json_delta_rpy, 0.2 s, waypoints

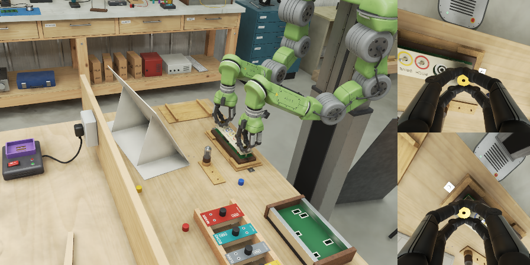R 437 -83 71, 0 0 -100, -71 71 0, 0, tips 19 -4 146, 18 5 146, -18 6 146, -18 -3 145. L 434 111 70, 0 0 -100, -23 97 0, 0, tips 19 3 145, 18 -6 146, -18 -4 145, -18 5 146. Base. Camera 1110 1011 837, -38 -75 -54, -91 41 8

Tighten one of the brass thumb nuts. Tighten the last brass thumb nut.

{"right": {"position": {"x": -0.2, "y": 0.2, "z": -0.5}, "rotation": {"roll": 0.1, "pitch": 0.5, "yaw": -30.1}, "thumb": {"thumb_x": 0.1, "thumb_y": 32.5, "thumb_z": -23.6}, "index": {"index_x": 0.0, "index_y": -43.9, "index_z": -36.9}, "middle": {"middle_x": 0.0, "middle_y": -44.1, "middle_z": -36.9}, "ring": {"ring_x": 0.0, "ring_y": 42.4, "ring_z": -35.7}}, "left": {"position": {"x": -0.3, "y": -0.5, "z": 0.3}, "rotation": {"roll": 0.0, "pitch": 0.0, "yaw": -29.9}, "thumb": {"thumb_x": 0.0, "thumb_y": -30.5, "thumb_z": -22.7}, "index": {"index_x": 0.0, "index_y": 44.9, "index_z": -36.9}, "middle": {"middle_x": 0.0, "middle_y": 41.7, "middle_z": -34.8}, "ring": {"ring_x": 0.0, "ring_y": -42.8, "ring_z": -35.9}}, "base": {"forward": 0.0, "left": 0.1, "turn_left": 0.0}}
